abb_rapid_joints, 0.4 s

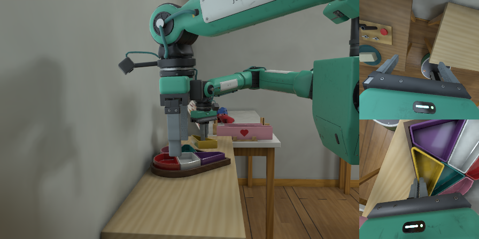R joints 99 58 -101 110 -87 85 -82, 546 -299 91, 0 -1 -100, 72 69 0, 3. L joints -29 129 27 97 123 -79 22, 558 434 247, 0 0 -100, 0 -100 0, 110. Torso joints 580. Base. Camera 486 992 376, 12 -98 -15, -99 -12 -3
T_ROB_R: MoveAbsJ [98.7,57.6,-100.9,110.3,-87.4,85.2,-81.6], vmax, fine, tool0;
T_ROB_R: g_MoveTo 3.4;
T_ROB_L: MoveAbsJ [-28.7,128.7,26.6,96.9,122.6,-79.0,22.2], vmax, fine, tool0;
T_ROB_L: g_MoveTo 110.0;
Set_torso [580.1];
Set_base [0.0,0.0,0.0];

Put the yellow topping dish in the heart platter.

T_ROB_R: MoveAbsJ [98.3,57.5,-100.9,110.2,-87.7,84.7,-81.6], vmax, fine, tool0;
T_ROB_R: g_MoveTo 0.0;
Set_base [0.0,0.2,0.0];
